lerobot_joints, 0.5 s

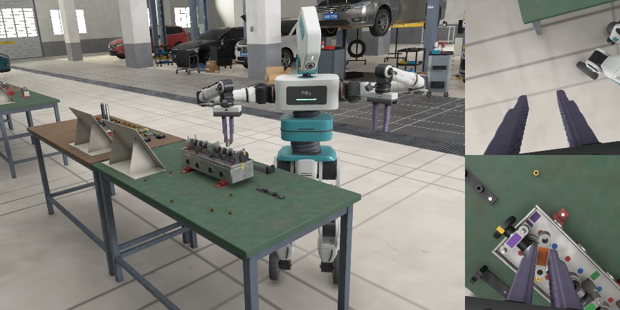R joints 87 74 -68 113 96 -107 43, 389 -367 226, 1 0 -100, -6 -100 0, 17. L joints 119 75 -94 120 109 -107 3, 345 337 271, 1 0 -100, -70 -71 0, 44. Torso joints 386. Base. Camera 2275 23 763, -93 -19 -30, -18 98 -5
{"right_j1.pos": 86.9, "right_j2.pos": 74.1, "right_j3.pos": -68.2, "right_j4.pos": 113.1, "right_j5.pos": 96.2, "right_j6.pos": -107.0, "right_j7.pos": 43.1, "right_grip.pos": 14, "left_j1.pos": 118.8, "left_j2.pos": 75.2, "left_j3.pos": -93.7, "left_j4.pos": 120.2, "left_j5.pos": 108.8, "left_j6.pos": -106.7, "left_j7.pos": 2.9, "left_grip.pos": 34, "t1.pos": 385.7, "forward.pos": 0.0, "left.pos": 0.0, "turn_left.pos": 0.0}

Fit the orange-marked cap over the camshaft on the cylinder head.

{"right_j1.pos": 84.7, "right_j2.pos": 98.5, "right_j3.pos": -66.0, "right_j4.pos": 120.8, "right_j5.pos": 100.3, "right_j6.pos": -105.5, "right_j7.pos": 40.5, "right_grip.pos": 0, "left_j1.pos": 118.7, "left_j2.pos": 75.2, "left_j3.pos": -93.7, "left_j4.pos": 120.2, "left_j5.pos": 108.7, "left_j6.pos": -106.7, "left_j7.pos": 3.0, "left_grip.pos": 34, "t1.pos": 385.7, "forward.pos": 0.0, "left.pos": 0.0, "turn_left.pos": 0.0}
